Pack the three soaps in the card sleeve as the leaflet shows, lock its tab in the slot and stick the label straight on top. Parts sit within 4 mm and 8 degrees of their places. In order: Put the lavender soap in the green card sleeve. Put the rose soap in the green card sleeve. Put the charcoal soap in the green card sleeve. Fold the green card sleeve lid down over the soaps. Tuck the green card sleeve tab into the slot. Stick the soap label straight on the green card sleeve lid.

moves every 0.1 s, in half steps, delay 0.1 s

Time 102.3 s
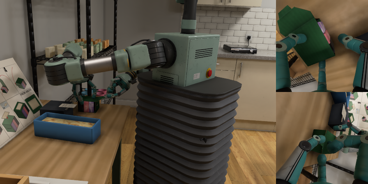C517 R467597556438552441426437524010t500501647i516510608m483509609e552600631 L437602552523597499491501400076t500546646i539477646m459477646e428552483

R444498503 Li497498501
R466518503 Lm502500501
R492528502500502500500
R507530500
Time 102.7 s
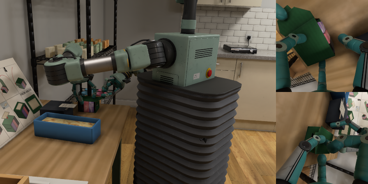C517 R459598557438552441426438524010t500501647i516510608m483509609e547597629 L437602552523597499491501400076t500546646i539477647m459477647e428552483

R512530500t500499500 Li497498501m502500500
R509530501 L503504499498500503500
R504534500 Li497498500
R503536499 Lm501500499
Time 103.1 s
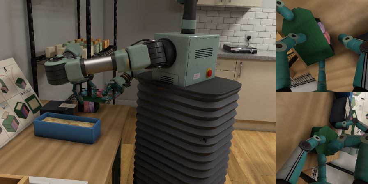C517 R460603557437552442426437524010t500501646i516510608m483509609e550601628 L437602552522597499491501400076t500546646i540477647m460477647e428552483

R500534500t500498501
R497528501
R492522502 L502502501
R490518501t500499501 L502500501i497499501
